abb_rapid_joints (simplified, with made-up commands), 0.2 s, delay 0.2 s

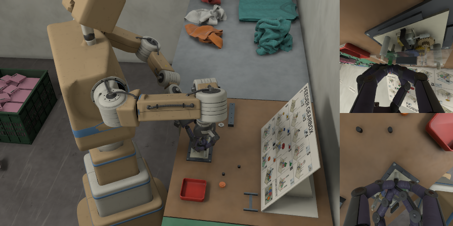R joints 96 28 -115 109 -67 -4 -16, 347 -219 51, 0 -1 -100, -99 -11 0, 5, tips 0 -12 129, 0 10 130. L joints 60 -4 -96 82 -20 -31 -1, 354 -195 61, 29 -73 -62, 84 51 -20, 0, tips 0 0 143, 0 -10 146. Torso joints 495. Base. Camera -66 -1200 1196, 21 72 -66, 94 -33 -7
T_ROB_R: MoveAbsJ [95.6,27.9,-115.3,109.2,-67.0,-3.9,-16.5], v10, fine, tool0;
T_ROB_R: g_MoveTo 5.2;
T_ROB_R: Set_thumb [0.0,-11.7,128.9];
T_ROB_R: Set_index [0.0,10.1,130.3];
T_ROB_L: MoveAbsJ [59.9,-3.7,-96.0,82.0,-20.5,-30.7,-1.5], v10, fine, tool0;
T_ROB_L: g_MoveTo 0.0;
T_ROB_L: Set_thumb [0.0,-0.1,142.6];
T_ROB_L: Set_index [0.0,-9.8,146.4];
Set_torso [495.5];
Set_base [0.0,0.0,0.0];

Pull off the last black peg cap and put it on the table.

T_ROB_R: MoveAbsJ [96.6,28.2,-114.8,110.1,-67.7,-3.1,-16.0], v20, fine, tool0;
T_ROB_R: g_MoveTo 0.0;
T_ROB_R: Set_thumb [0.0,0.3,121.8];
T_ROB_R: Set_index [0.0,-9.3,117.2];
T_ROB_L: MoveAbsJ [59.0,-4.8,-97.1,79.6,-20.8,-30.0,-2.0], v80, fine, tool0;
T_ROB_L: g_MoveTo 0.1;
T_ROB_L: Set_thumb [0.0,-7.1,139.8];
T_ROB_L: Set_index [0.0,13.5,136.0];
Set_torso [494.7];
Set_base [0.2,0.0,0.0];
